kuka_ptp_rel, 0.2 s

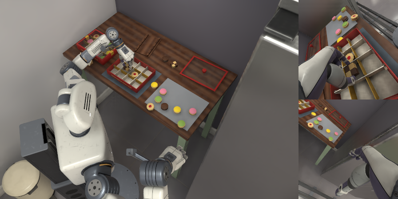R joints 113 75 -56 132 -64 93 -148, 320 -230 336, 0 0 -100, 82 57 0, 96, tips 15 -12 123, 21 106 124, 4 106 125, -13 107 122, -28 104 102. L joints -17 59 43 99 97 -99 -61, 361 514 56, 0 0 -100, -53 85 0, 22, tips 15 -21 124, 15 -71 126, 6 -44 66, -10 -42 59, -22 -41 54. Torso joints 640. Base. Camera 166 -507 1238, 17 52 -83, 94 -33 -1

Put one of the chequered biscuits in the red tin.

R: PTP_REL {A1 -0.06, A2 -0.04, A3 -0.06, A4 -0.05, A5 -0.08, A6 -0.03, A7 -0.04}
L: PTP_REL {A1 3.06, A2 3.03, A3 -3.01, A4 -1.68, A5 0.72, A6 1.83, A7 3.13}
L: GRIP(30.8)
L: SET_thumb({thumb_x -0.1, thumb_y 5.1, thumb_z 0.1})
L: SET_index({index_x -0.1, index_y -5.7, index_z 0.1})
L: SET_middle({middle_x 0.0, middle_y 0.6, middle_z 2.5})
L: SET_ring({ring_x 0.2, ring_y 0.7, ring_z 2.1})
L: SET_little({little_x -0.6, little_y 0.0, little_z 1.3})
